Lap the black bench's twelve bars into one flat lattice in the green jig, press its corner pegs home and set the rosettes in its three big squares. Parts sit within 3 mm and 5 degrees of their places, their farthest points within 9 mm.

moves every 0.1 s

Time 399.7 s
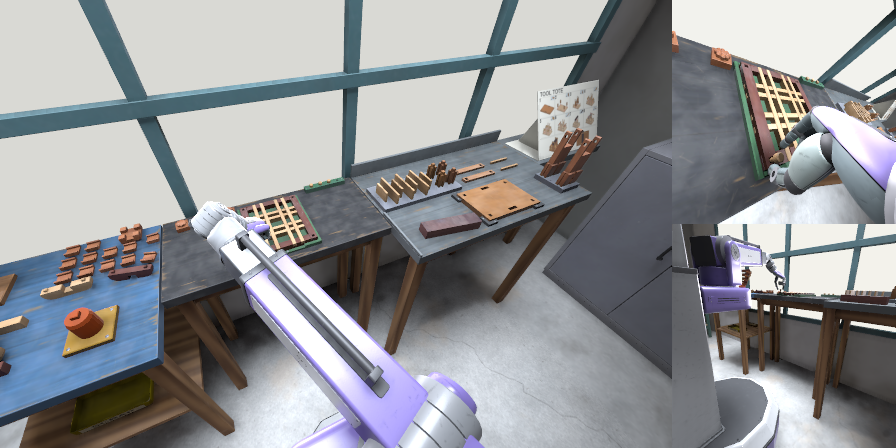C543 R440650392500600500536500593012t515526622i515569623m506536587r492531578l482532570e451605347

R509482521t500503500i500497500
R518490541t500503500
R524496555
R524498558t500505499i500497500
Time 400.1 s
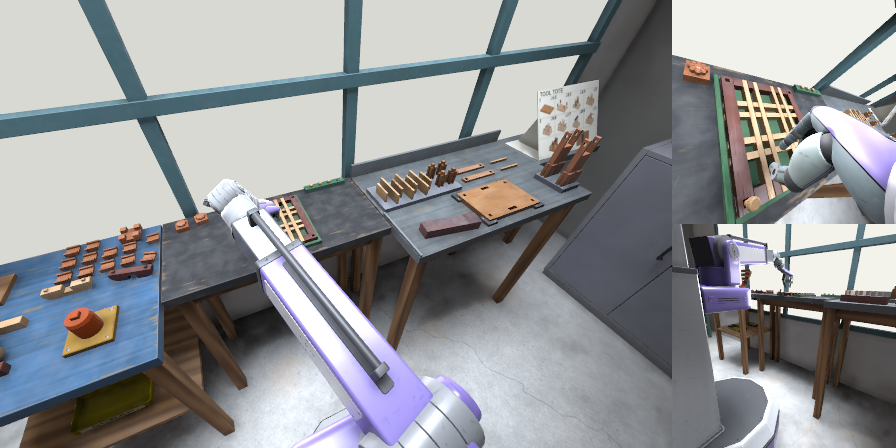C543 R445647405500600499536501593008t515529622i515567623m506536587r492531578l482532570e455600359

R525499560t501510497i501492498m500499497r500499497l501499498
R526499561t500499500i500499500m499500500r499500500l501500500
R526499561501499500500t500497501i500502500m500500501
R526500561r500501501
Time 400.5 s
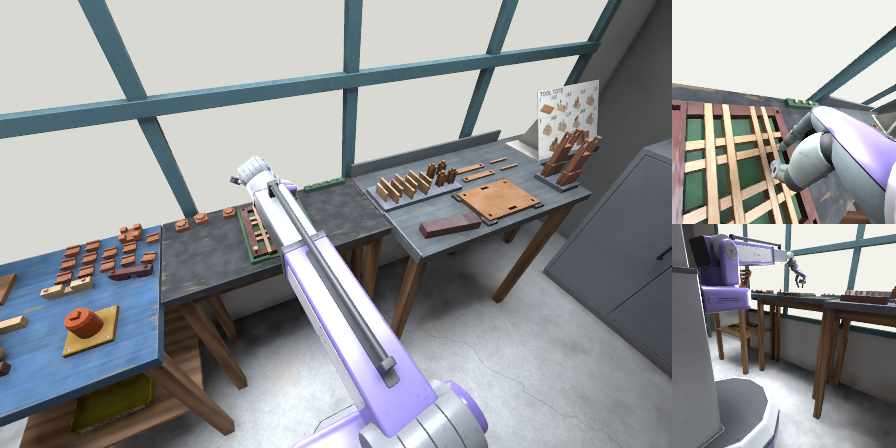C543 R457646433500600499536501593005t515531622i515565623m506536587r491531578l482532570e462600382

R525500560
R525500561t500499500
R526499560l500500501
R526500560
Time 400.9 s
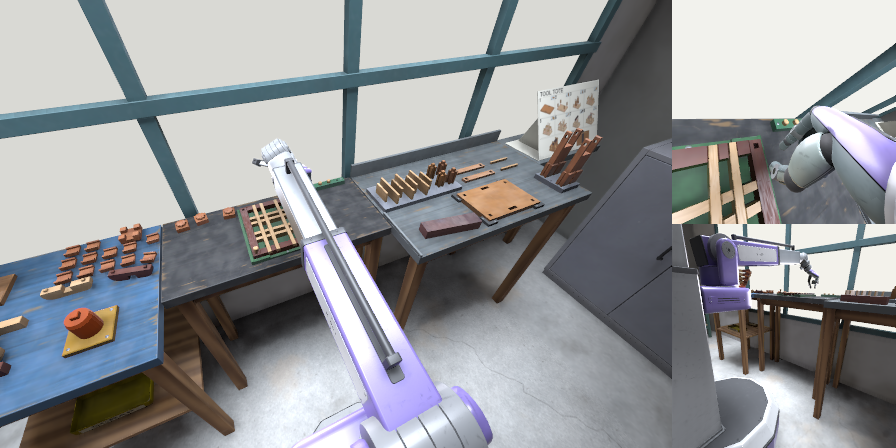C543 R465647455500600499536501593006t515530622i515566623m506536587r492532578l482532570e469599405

R524502557
R521505551
R516509537
R510512522
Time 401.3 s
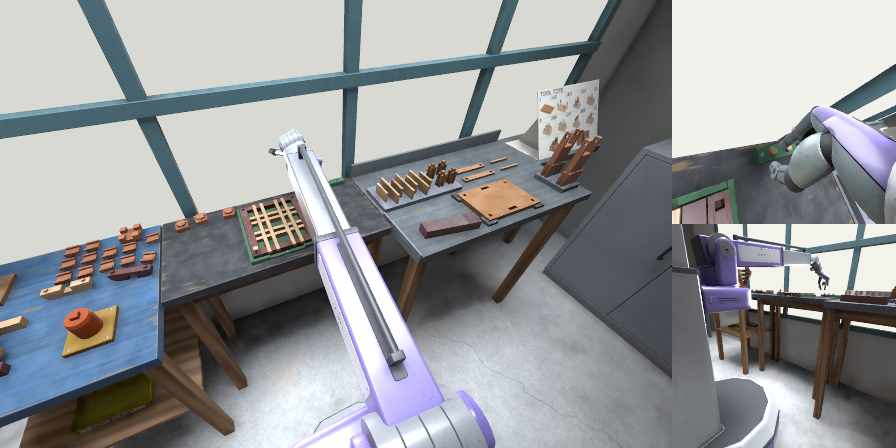C543 R474650476500600499536501593006t515529622i515566623m506536587r492532578l482532570e475601424

R505509509
R502503503
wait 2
R500499499
hold
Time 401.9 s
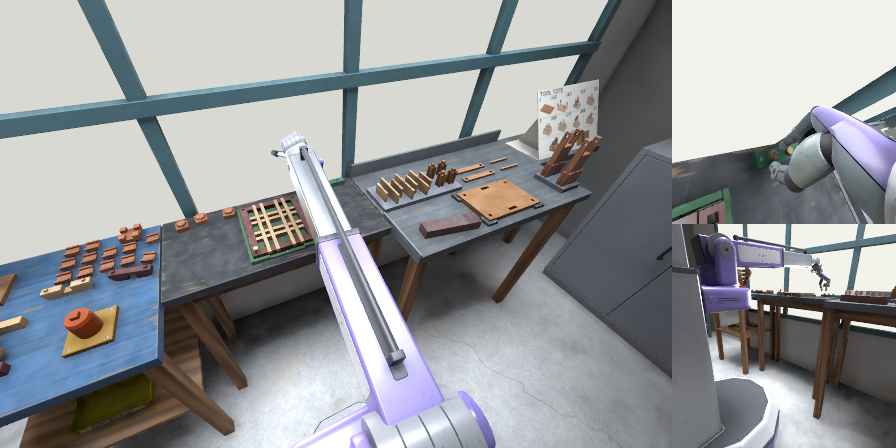C543 R474651478500600500536500593006t515529622i515566623m506536587r492532578l482532570e476603427

hold
R500499499
hold
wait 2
R502501501
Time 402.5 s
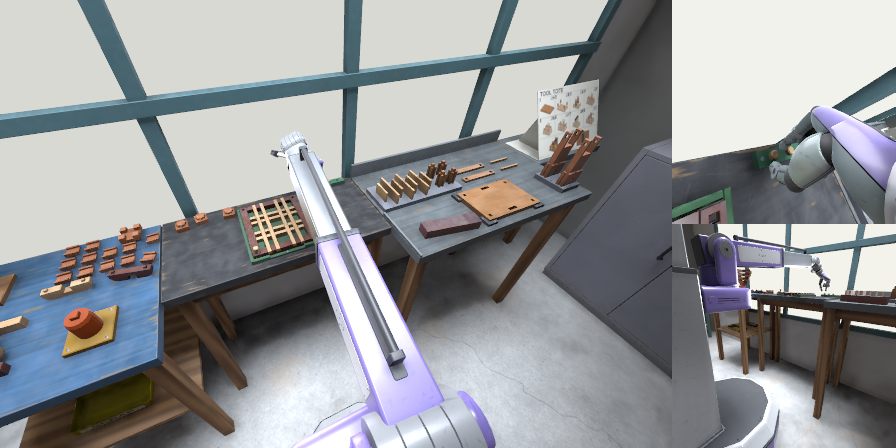C543 R474651478500600500536500593006t515529622i515566623m506536587r492532578l482532570e476604427

R503504504
R504508505
R503511503
R502511501
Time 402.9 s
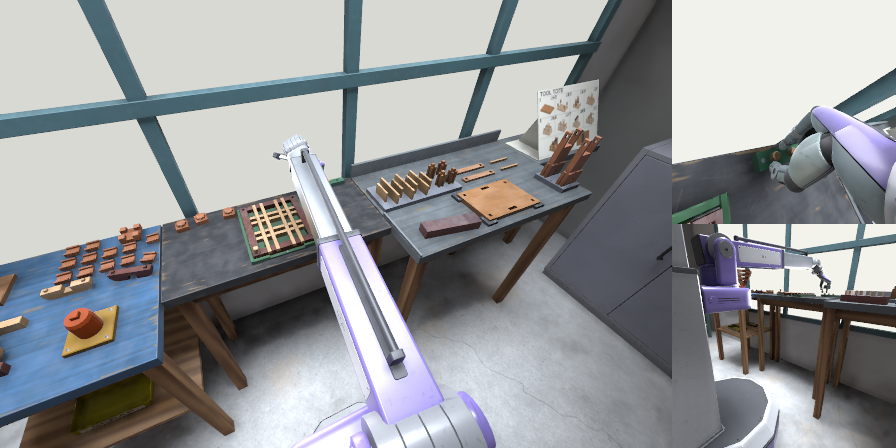C543 R475655479500600500536500593006t515529622i515566623m506536587r492532578l482532570e477606428

R501509500
hold
hold
hold
Rt500504500i500496499
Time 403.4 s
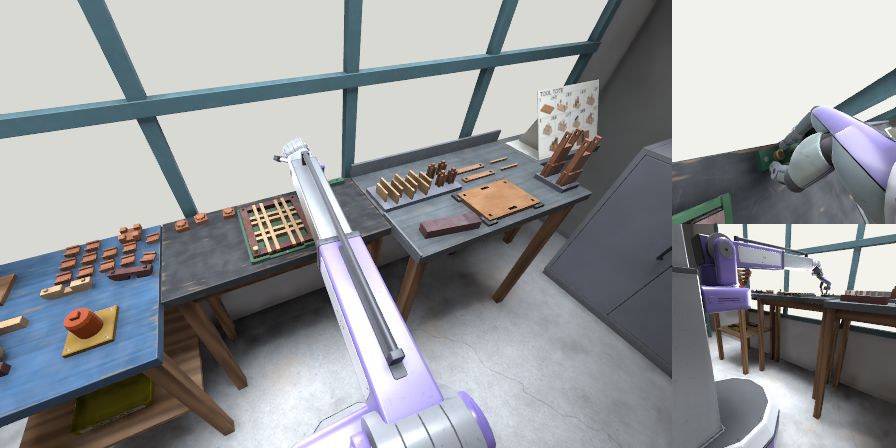C543 R475657480500600500536500593006t515529622i515566623m506536587r492532578l482532570e477609428

Rt500505500i501495499
Rt500505500i500497500
Rt500504500i500502500
Rt500504500i499507501
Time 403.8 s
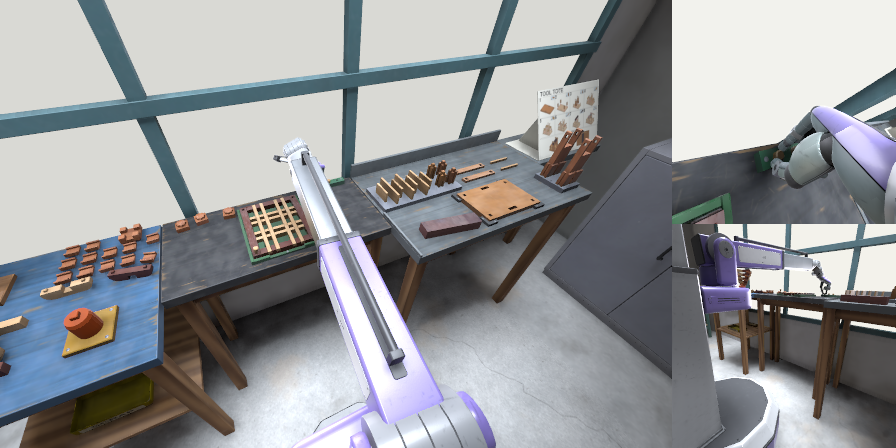C543 R475657480500600500536500593000t515534622i516563622m506536587r492532578l482532570e477609428

Rt500504500
Rt500504500
Rt500504500
Rt500501500i500499500
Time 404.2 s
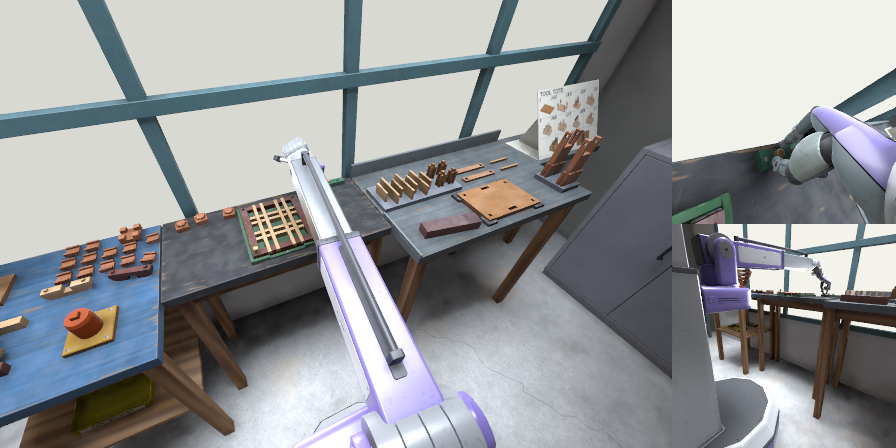C543 R475657480500600500536500593000t515538622i515569623m506536587r492532578l482532570e477609428

Rt500504498i501493499m500500498r500499498l501500499
Rt501509496i502488498m500498496r500499496l501499497
Ri501490498m500498496l502499496
Rm500498496r500499496l502499496
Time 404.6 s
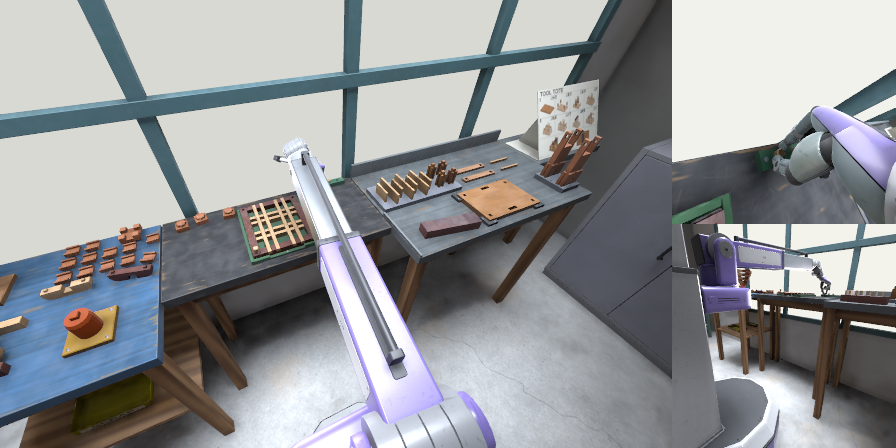C543 R475657480500600500536500593000t515539622i515565622m506535584r492531575l483531567e477609428

Rm500498496r500499496l502500496
Ri501493499m500498496r500499496l501499496
Rm500498496r500499496l501499496
Rm500499496r500499496l501499496
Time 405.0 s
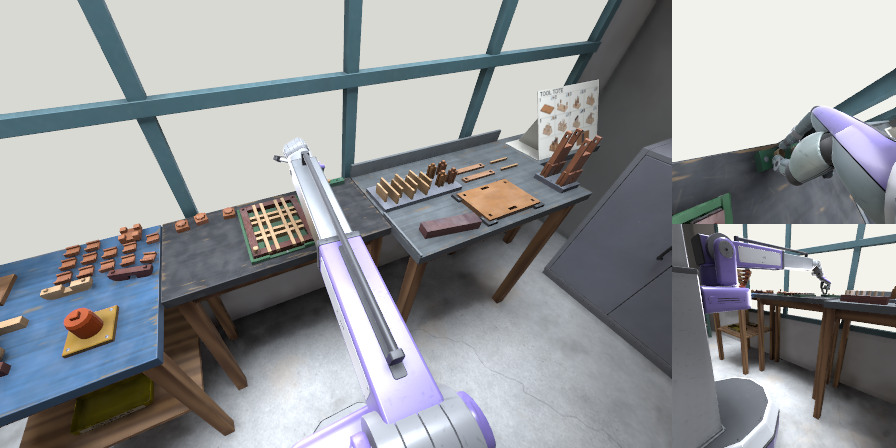C543 R475657480500600500536500593000t515539621i515565623m506534581r492529571l484530562e477609428

Ri501491498m501499496r500499496
Rm501499496r500499496
Rm500499496r500499496l500501499
R501496499m500499496r500499496l500501499
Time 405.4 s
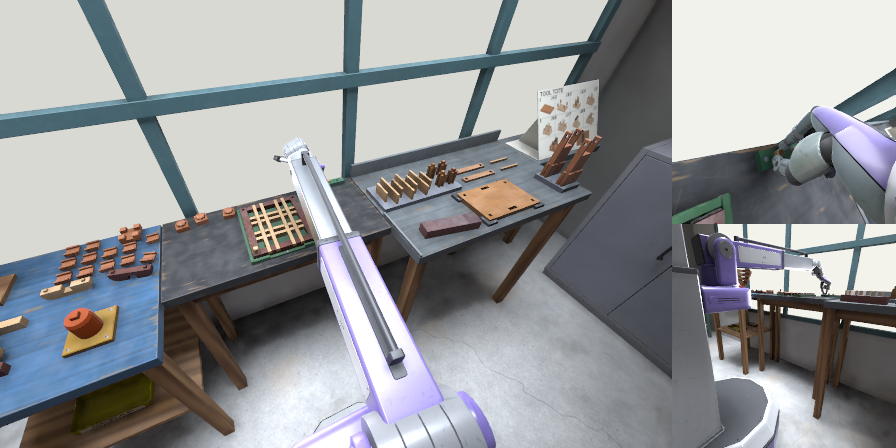C543 R475657480500600500536500593000t515539621i515564622m507533577r492528568l484530559e477609428

R501492499m500499496r500500496l500501499
R500488500m500499496l500501499
R500486500
R501484499m500500497r500500497
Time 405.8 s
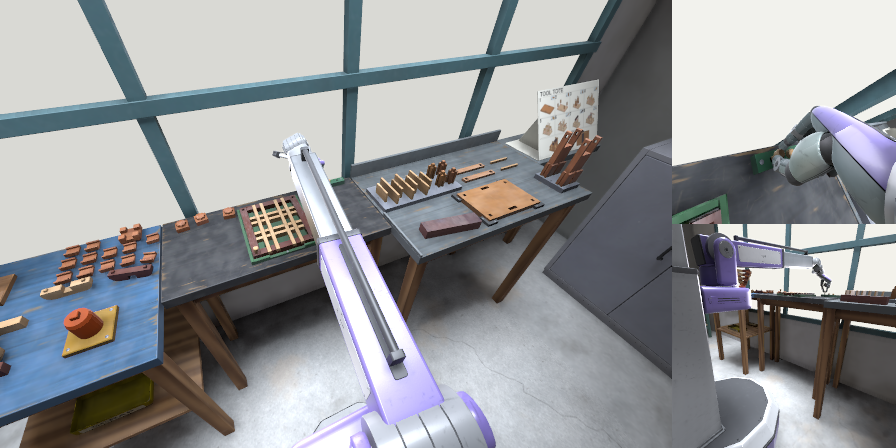C543 R475653480500600500536500593000t515539621i515564622m507532573r492528565l483531557e477605428

R498485497
R481485485503500499500
R461487472507500497500
R448491462509500496500
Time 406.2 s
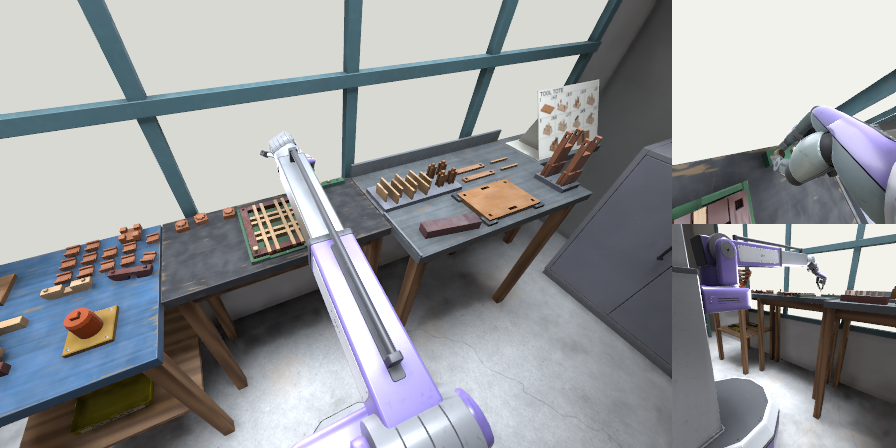C543 R468648474502600504536495593000t515539621i515564622m507532571r492528564l483531557e470602421

R444497460509500496500
R443500459509500497500
R443500459509500497500
R443499459509500497500
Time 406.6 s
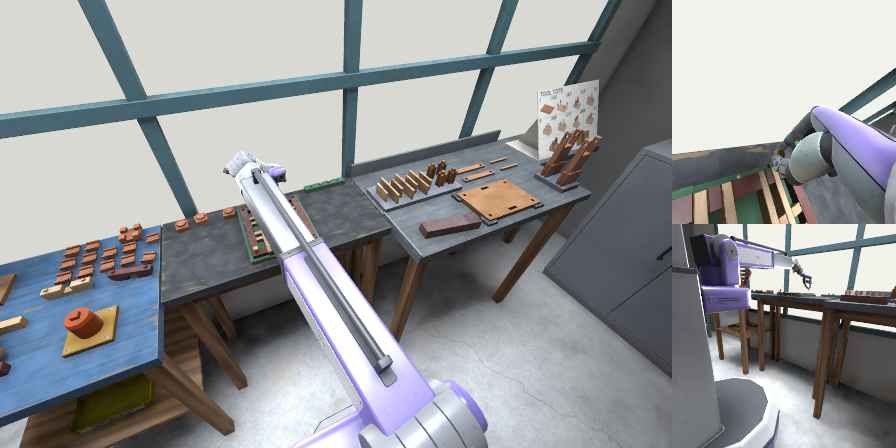C543 R445647459507598518535481592000t515539621i515564622m507532571r492528564l483531557e448605402

R444500460509500497500
R446501461509500497500
R451503464508500497500
R463506472506500498500
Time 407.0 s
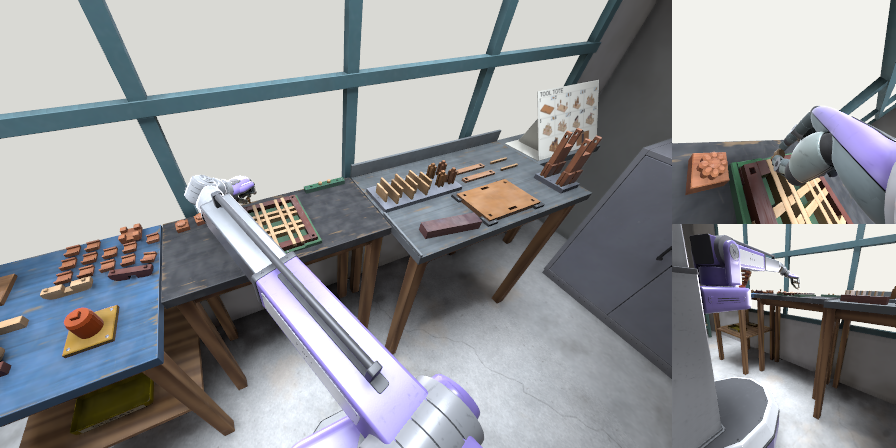C543 R423648443512595530534468588000t515539621i515564622m507532571r492528564l483531557e428611384

R476508482504500498500
R489505492
hold
hold
hold
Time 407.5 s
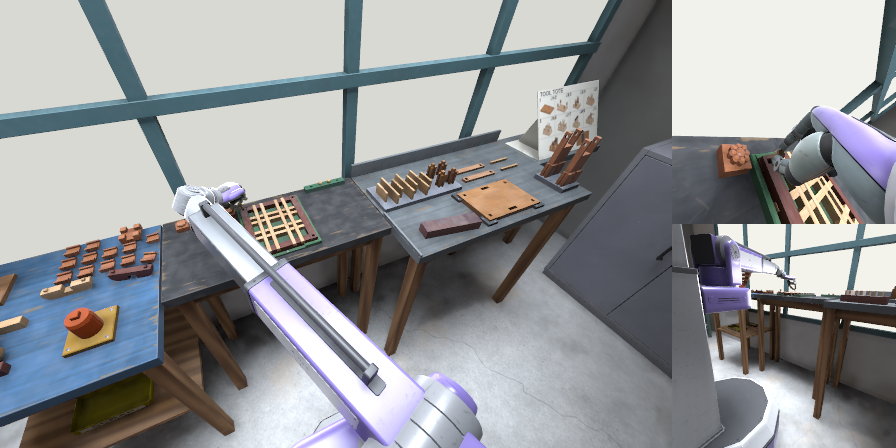C543 R416650439513593533533464587000t515539621i515564622m507532571r492528564l483531557e421614379

hold
hold
R503499500
hold
hold
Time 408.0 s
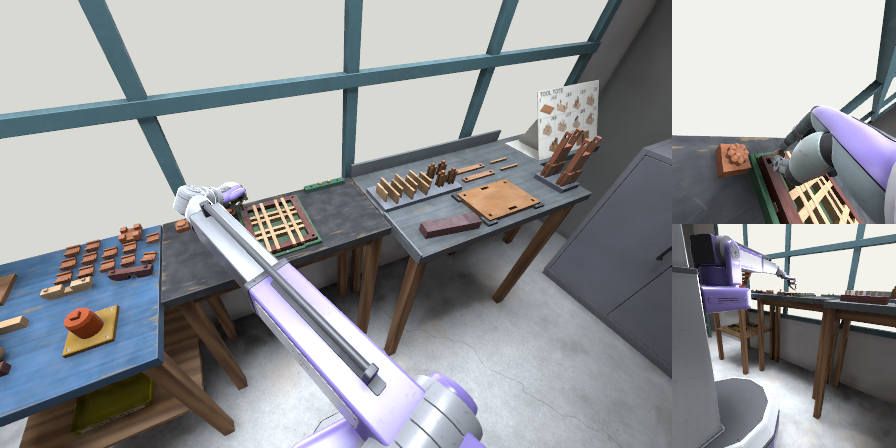C543 R416650439513593533533464587000t515539621i515564622m507532571r492528564l483531557e422614379

hold
R501501499501500500500
R501503498502500500500
R501504499
R501505500
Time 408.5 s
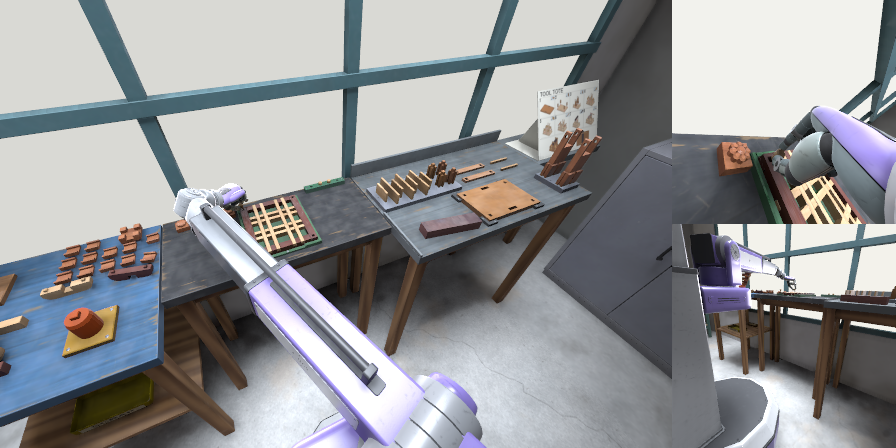C543 R416652439514593535533463587000t515539621i515564622m507532571r492528564l483531557e422616378

R501504499
R500502498
R501500500498499502500
R502499502495499503500
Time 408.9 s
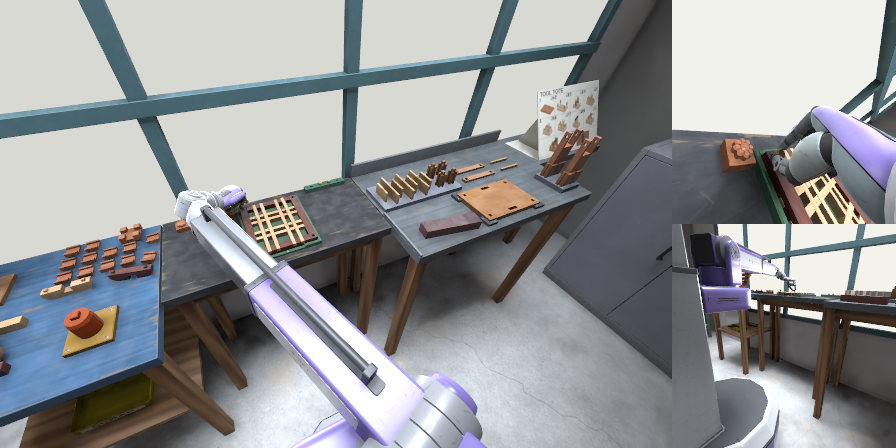C543 R416653439513593534533464587000t515539622i515564622m507532571r492528564l483531557e422617378

R503498503491500504500
R503497504487500505500
R503497506485500505500
R504497506485500506500
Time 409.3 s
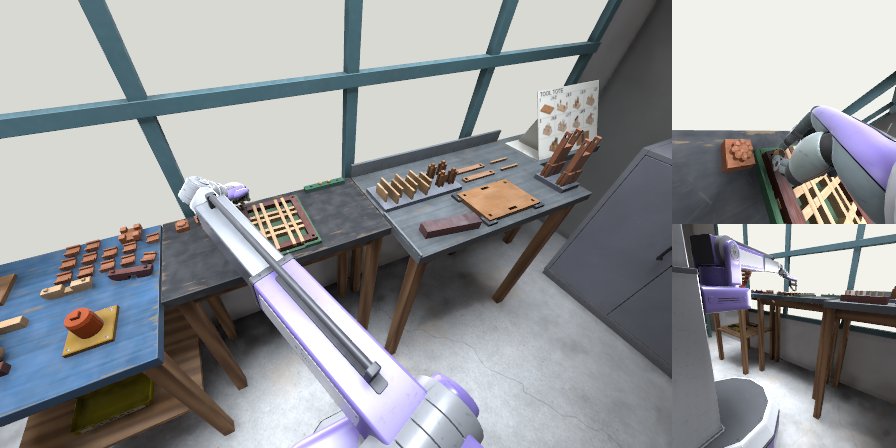C543 R417653440507598519535480592000t515539622i515564622m507532571r492528564l483531557e424611385

R504497505485500506500
R503497505486500506500
R502498503491500503500
hold
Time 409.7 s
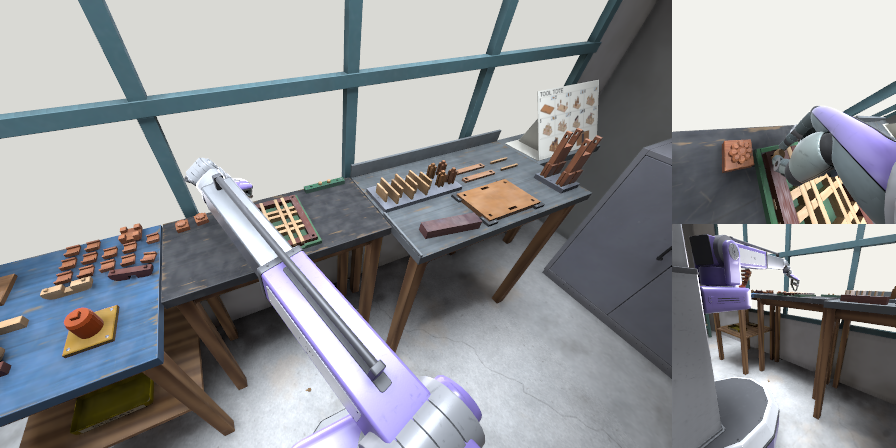C543 R417652441500600501536499593000t515539622i515564622m507532571r492528564l483531557e427605394

hold
hold
hold
hold
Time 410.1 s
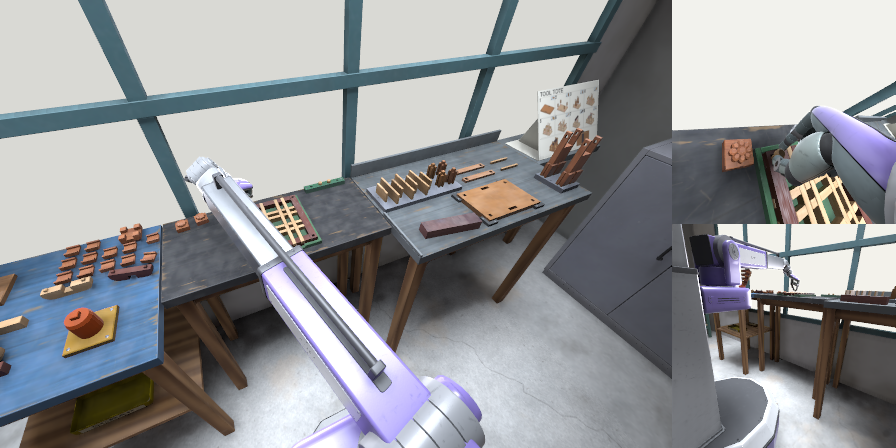C543 R417652441500600500536500593000t515539622i515564622m507532571r492528564l483531557e427605395

hold
Rt500507498i501494499m500500499
Rt500502499i500498499r500500499
Rt500499500i500501500m500500501r500500499
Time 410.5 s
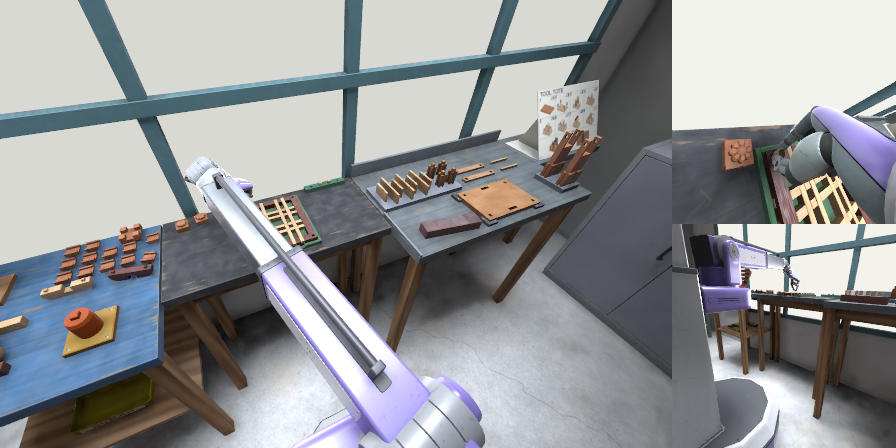C543 R417652441500600500536500593000t515539622i515565622m507532571r492528564l483531557e427605395

Rm500500501r499500500
Rt500499500i500501500r499500500
Rt500499500r500500499
Rt500497500i500503500r500500499
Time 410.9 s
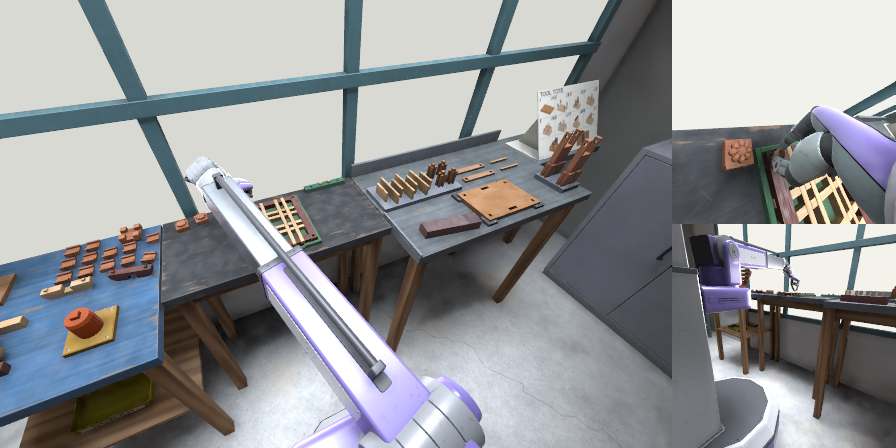C543 R417652441500600500536500593000t515537622i515566622m507532571r492528565l483531557e427605395

Rt500496500i500504500
Rt500495500m500500503r500500503l500500502
Rt500492500i500503500m500502506r500500505l500499505
Rt500493500m500502507r499502508l500500509
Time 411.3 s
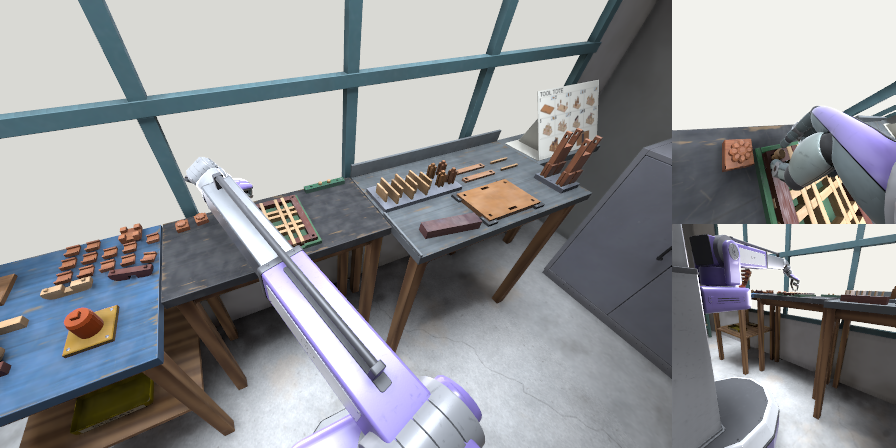C543 R417652441500600500536500593003t515533622i515570622m507532573r492528566l483531558e427605394

Rm500501505r499501506l500500505
Rt500497500i499499500m499500507r499501505l500501503
Rm499501506r500501503l500501502
Ri500498500m500501505r500501503
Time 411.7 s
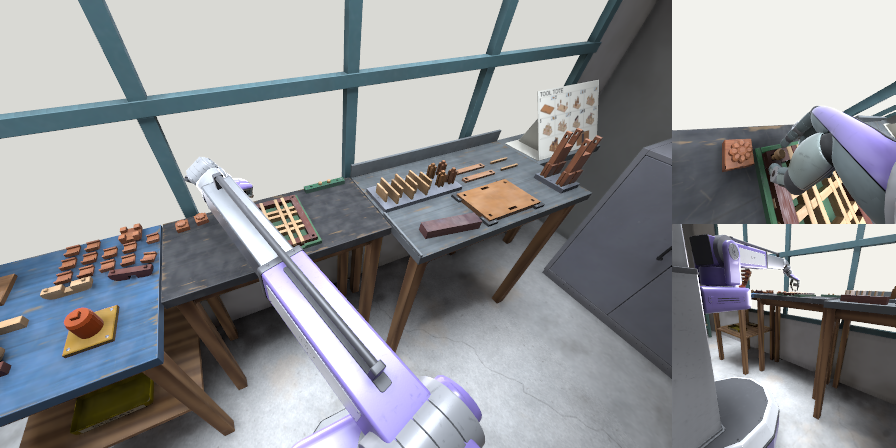C543 R417652441500600500536500593011t515526622i515571622m506534582r491530574l482531565e427605394

Rm500501503r500502504l500501506
R502494500m500501503
R502483500m500501502
R510479505t500503500i500502500m500502502
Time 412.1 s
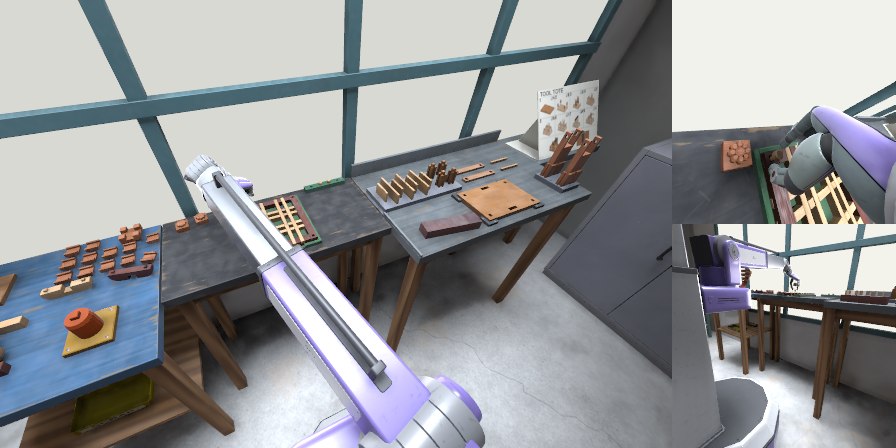C543 R417650441500600500536500593011t515526622i515570622m507535586r491532579l482532570e427602395

R527485515i499500500
R544495525
R553498530
R555499532i500499500
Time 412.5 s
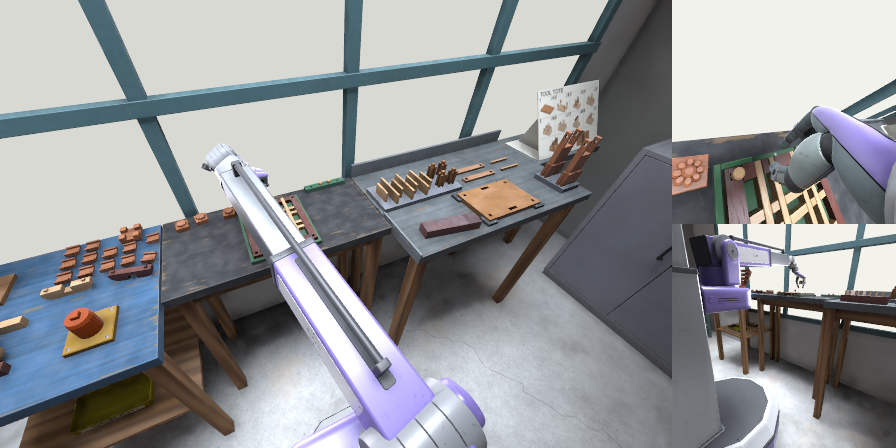C543 R429647449500600500536500593009t515529622i515570622m507537587r491532579l482532570e440599402

R555499532
R556499533i500499500
R556499532
R556499532i500499500
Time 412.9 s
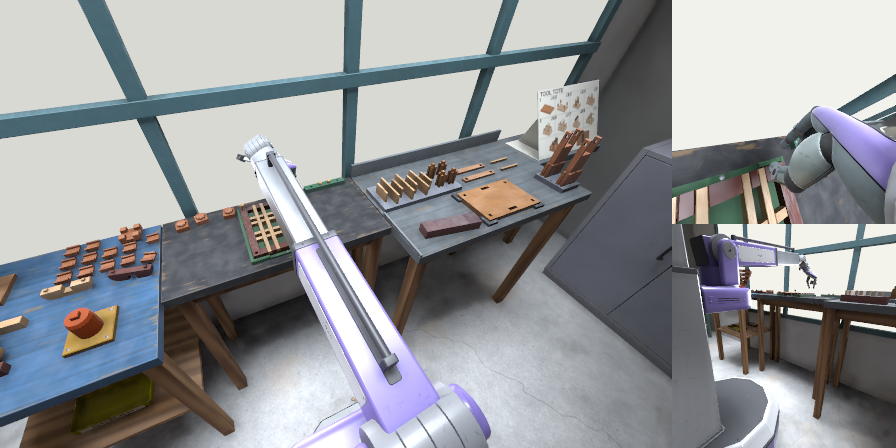C543 R454647464500600500535500594009t515529622i515569623m507537587r491532579l482532570e459600414

R556499532
R554501532500501500500
R550503529i500499500
R541507524
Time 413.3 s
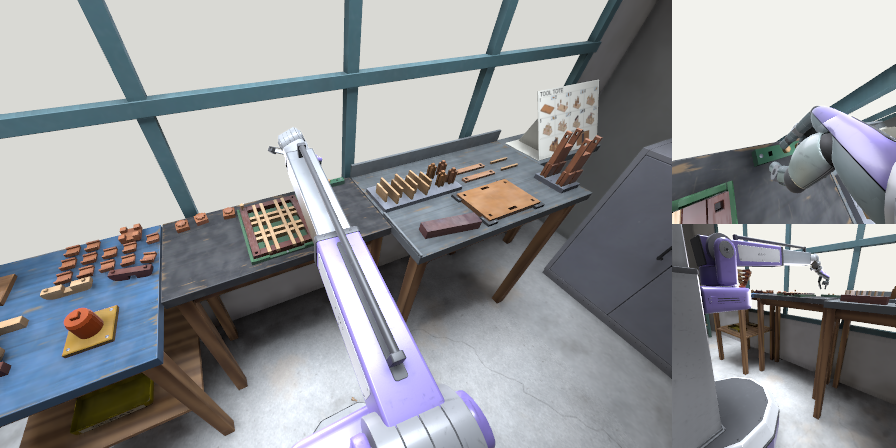C543 R476648477500600499536501593008t515529622i515568623m507537587r491532579l482532570e477600426

R529510515
R516510508i500499500
R506505503i500499500
R501501500i500499500
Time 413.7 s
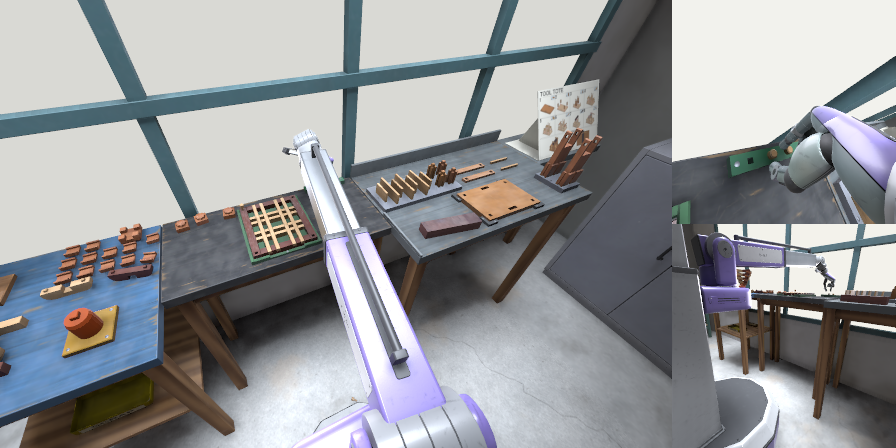C543 R484651482500600500536500593008t515529622i515567623m507537587r491532579l482532570e484604430

Ri500501500
Rt501507498i501496499m500499498r500499498l500501500
Rt500501500i500502500m499500500r500500499l500501501
Rt500499500i500500501
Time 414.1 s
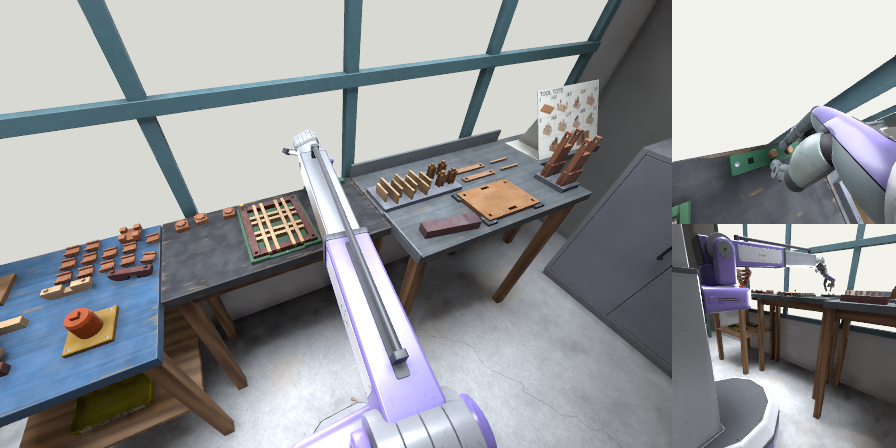C543 R483652481500600500536500593003t516533621i516565622m506536586r491531578l482532570e484604430

Ri499503501m500500501l500500501
R500499499t500498501i500499500
Rt501507498i501494499m500499499r500499498l500499500
Rt500500501i500499500m500500499r500500499l500500501
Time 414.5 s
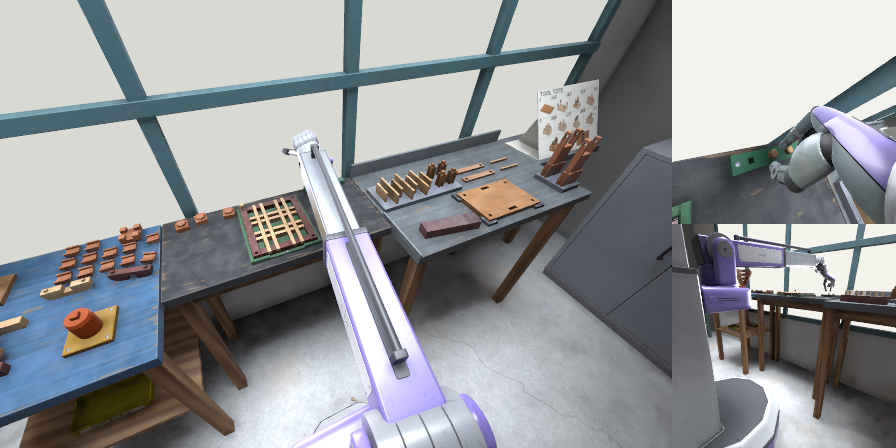C543 R483652481500600500536500593007t515529622i515567623m506536587r491532578l482532570e484604430

Rt500504499i500497500r500499499l501500500
Rt500509497i501491498m500499496r500499496l501500497
Rt500497500i500501500m500500501r500499500l500501501
R501501502r500500501
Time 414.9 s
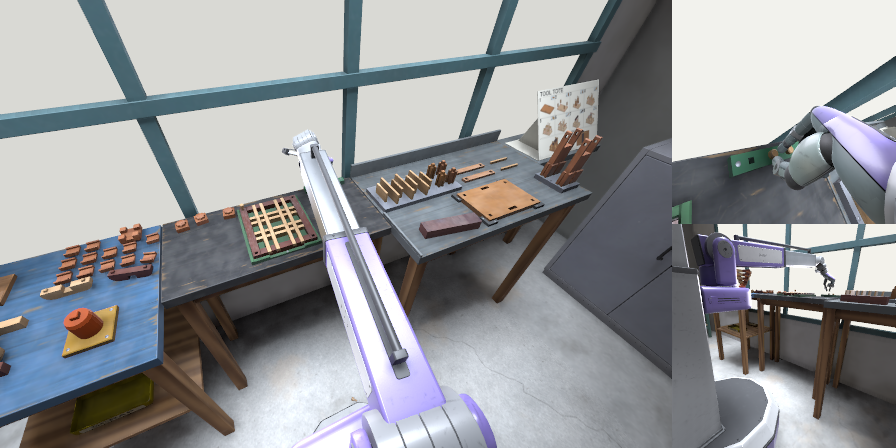C543 R483652481500600500536500593000t515537620i516559622m506536584r492531576l482532568e484604430

R502503505l500501502
R503507506
R503510504
R502511501
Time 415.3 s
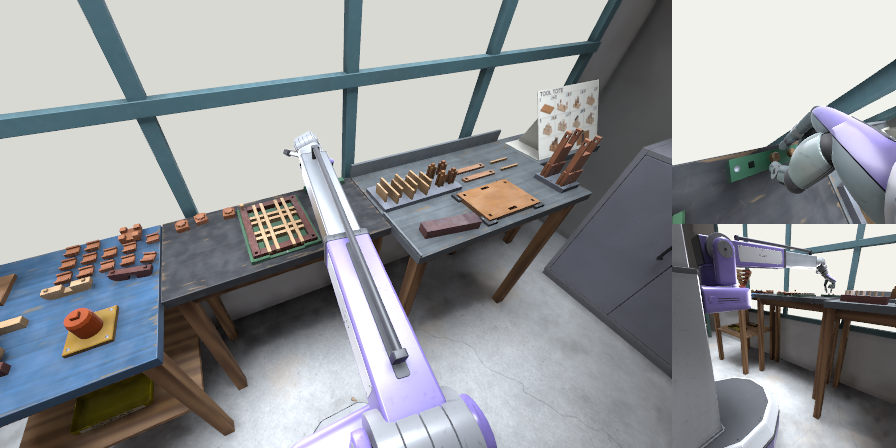C543 R484655484500600500536500593007t515529622i515566623m506536587r491531579l482533570e484606432

R501509500
hold
hold
Rt500501500i500502500
Rt500504500i500499500
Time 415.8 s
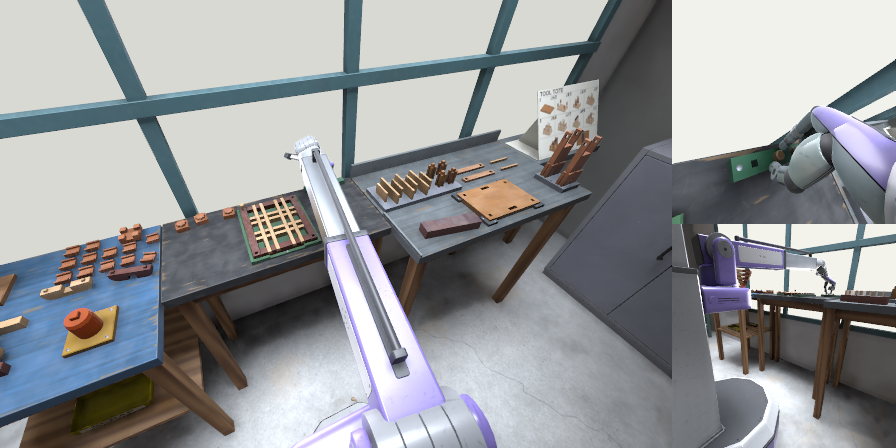C543 R484657484500600500536500593007t515529622i515566623m506536587r491531579l482533570e484609432

Ri500499500
Rt500504500i500499500
Rt500504501i500498500
hold
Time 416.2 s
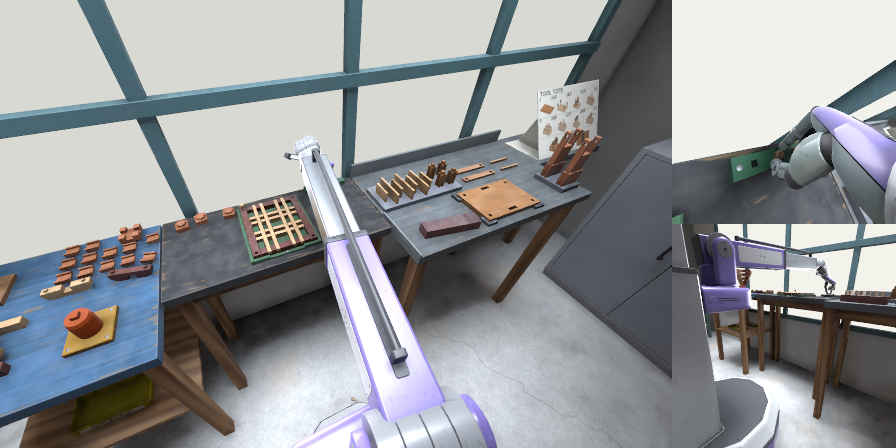C543 R484657484500600500536500593001t515534622i516565623m506536587r491531579l482533570e484609432

Rt500504500i500498500
Rt500505500i501497500
Rt500505499i501495499
Rt500503498i500496499m500500499r500500499
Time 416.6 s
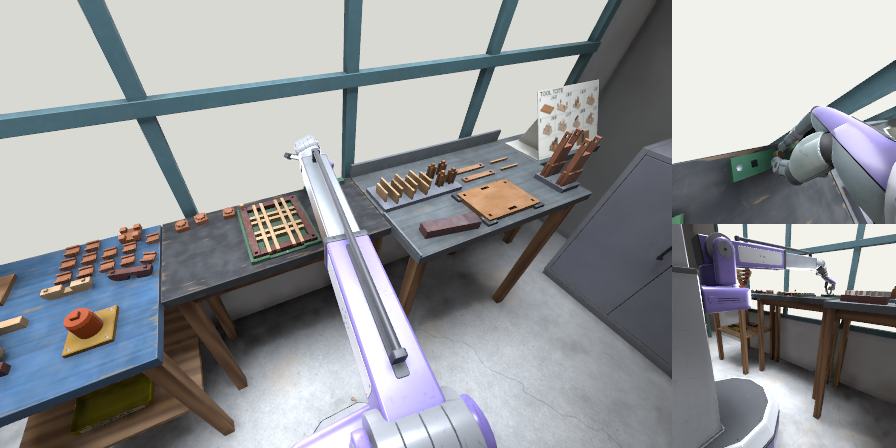C543 R484657484500600500536500593000t515537623i516563622m506536587r491531579l482533570e484609432

Rt501507496i501492498m500499496r500499496l501499498
Rt501509496i501491498m500498496l502499496
Rm500498496r500499496
Rm500498496r500499496l502499496
